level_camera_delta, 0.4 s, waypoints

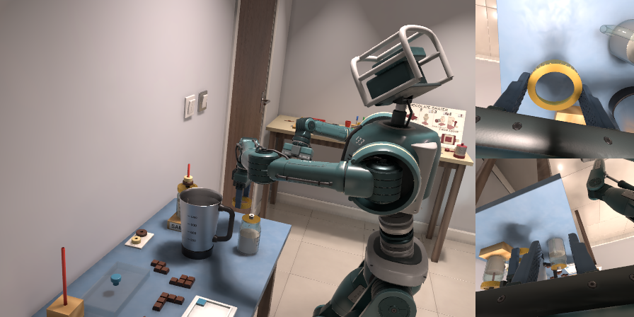R 255 557 1461, -22 87 -45, 90 0 -44, 40. L 76 632 1370, -1 100 0, -36 0 -93, 70. Base. Camera 745, 3 33 94, 100 -10 0

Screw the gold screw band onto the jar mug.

R449546429481501509510 L507449459500439500491 B500500500
